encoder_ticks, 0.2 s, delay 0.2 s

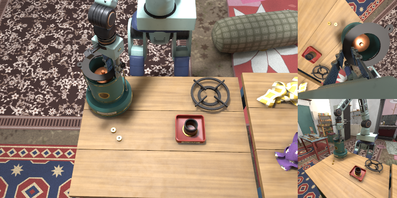R joints 34 15 9 118 -4 48 7, 394 -176 271, -1 -1 -100, -49 -87 1, 28. Torso joints 388. Base. Camera 1042 11 1134, -51 -4 -86, -4 100 -3
2430,2217,2153,3390,2003,2589,2132,28,388,0,0,2048

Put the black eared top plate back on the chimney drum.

2450,2227,2176,3395,1986,2576,2148,1,388,0,0,2048
